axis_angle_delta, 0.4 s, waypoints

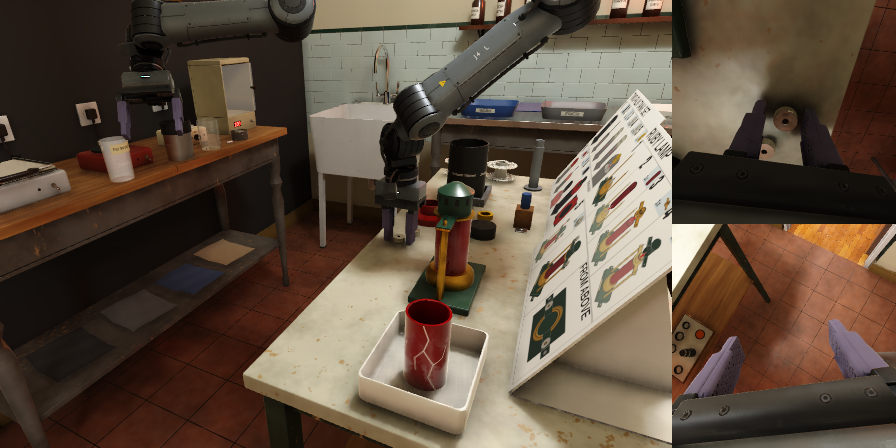R 455 -474 250, 44 37 -82, 64 -77 0, 94. L 273 5 17, 0 0 -100, -8 -100 0, 40. Base. Camera 1062 279 415, -80 -44 -40, -46 89 -4

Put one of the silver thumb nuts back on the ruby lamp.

right position: 0.0 0.0 0.0
left position: 0.0 0.0 0.0; rotation: -0.08 -0.94 0.32 0.2; gripper: 1.9
base: 0.0 0.0 0.0
